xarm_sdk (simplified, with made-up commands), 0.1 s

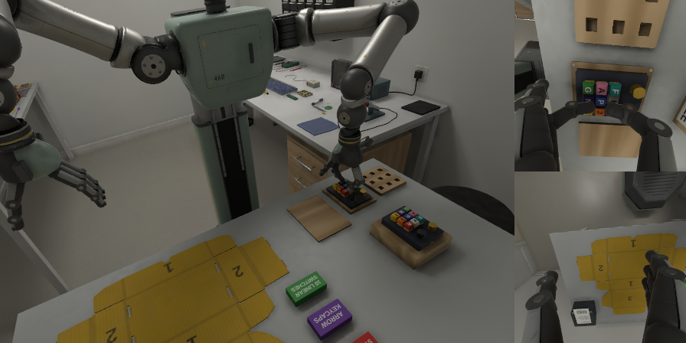R 420 -525 263, 0 0 -100, 0 100 0, 126, tips 0 -75 145, 23 74 147, 0 74 147, -23 74 147. L 466 180 41, 0 0 -100, 100 1 0, 14, tips 0 17 129, 23 -81 144, 0 -15 131, -23 -88 141. Base. Camera 998 -339 603, -76 33 -56, 46 88 -10
right.set_servo_cartesian([420.4, -525.0, 262.6, 179.9, 0.0, -180.0])
right.set_gripper_position(850)
right.move_thumb(0.0, -75.3, 145.1)
right.move_index(23.0, 73.6, 146.7)
right.move_middle(0.0, 73.6, 146.7)
right.move_ring(-23.0, 73.6, 146.7)
left.set_servo_cartesian([465.8, 179.7, 41.2, 179.9, 0.2, 90.5])
left.set_gripper_position(92)
left.move_thumb(0.0, 16.6, 129.3)
left.move_index(23.0, -81.0, 144.1)
left.move_middle(0.0, -14.8, 130.8)
left.move_ring(-23.0, -87.6, 141.0)
base.move(0.0, 0.0, 0.0)

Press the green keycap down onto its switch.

right.set_servo_cartesian([420.3, -525.1, 262.5, 180.0, 0.0, -179.9])
left.set_servo_cartesian([462.6, 182.7, 57.3, 179.9, 0.2, 90.5])
left.set_gripper_position(97)
left.move_thumb(0.0, 16.4, 129.1)
left.move_index(23.0, -96.0, 134.3)
left.move_middle(0.0, -14.7, 130.4)
left.move_ring(-23.0, -97.9, 133.8)
